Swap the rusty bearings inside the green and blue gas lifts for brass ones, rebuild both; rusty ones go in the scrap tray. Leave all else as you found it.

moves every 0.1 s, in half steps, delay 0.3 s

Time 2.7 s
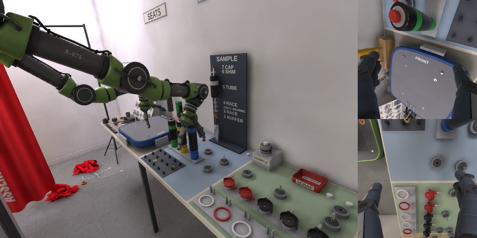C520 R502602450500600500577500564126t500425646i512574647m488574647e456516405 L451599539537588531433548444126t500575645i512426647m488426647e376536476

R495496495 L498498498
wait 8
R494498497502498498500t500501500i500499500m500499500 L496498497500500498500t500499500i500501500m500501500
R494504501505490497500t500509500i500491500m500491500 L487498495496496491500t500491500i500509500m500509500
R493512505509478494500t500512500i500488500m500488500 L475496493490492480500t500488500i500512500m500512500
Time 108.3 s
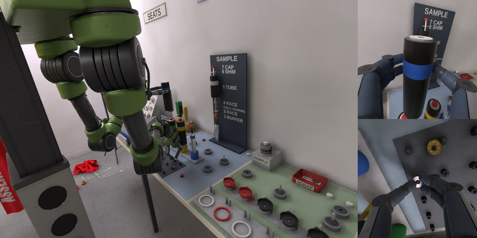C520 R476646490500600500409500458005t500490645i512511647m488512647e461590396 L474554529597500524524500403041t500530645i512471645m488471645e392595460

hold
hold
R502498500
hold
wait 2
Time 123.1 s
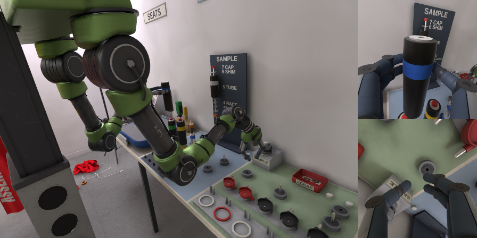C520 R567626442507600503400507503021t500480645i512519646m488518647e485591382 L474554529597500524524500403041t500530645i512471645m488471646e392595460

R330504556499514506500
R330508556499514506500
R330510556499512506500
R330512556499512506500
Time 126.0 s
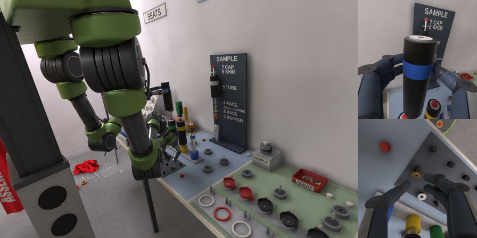C520 R473637473500600500403500523021t500480645i512519646m488518647e460592391 L474554529597500524524500403041t500530645i512471645m488471646e392595460

R495544493
R496536499
R495522507
R494510511
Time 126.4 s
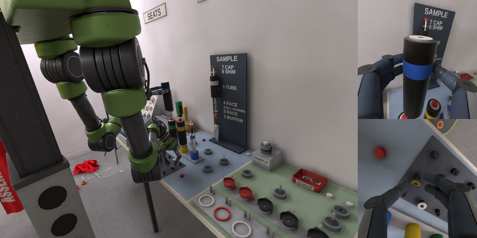C520 R472644471500600500403500523024t500479646i512520646m488520647e460592389 L474554529597500524524500403041t500530645i512471645m488471646e392595460

R493502513
R493500513
R494498509
hold
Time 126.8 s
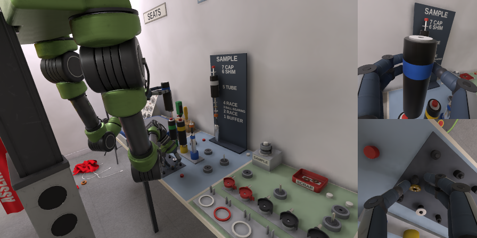C520 R472648472500600500403500523024t500479646i512520646m488520647e460592390 L474554529597500524524500403041t500530645i512471645m488471646e392595460

R498498500
hold
hold
R504500501t500501500i500499500m500499500
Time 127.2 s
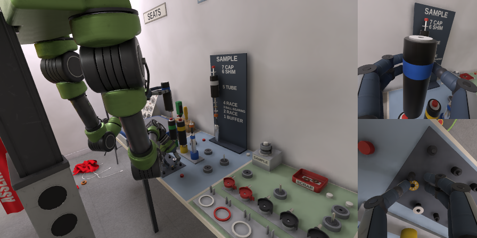C520 R471648474500600500403500523024t500479646i512520647m488520647e460591392 L474554529597500524524500403041t500530645i512471645m488471646e392595460

R509500504t500505499i500497499m500496499
R513500507t500501500i500499500m500499500
R513500507t500505499i500496499m500496499
R509500504t500508497i500494498m500493498
Rt500510496i500492497m500492497
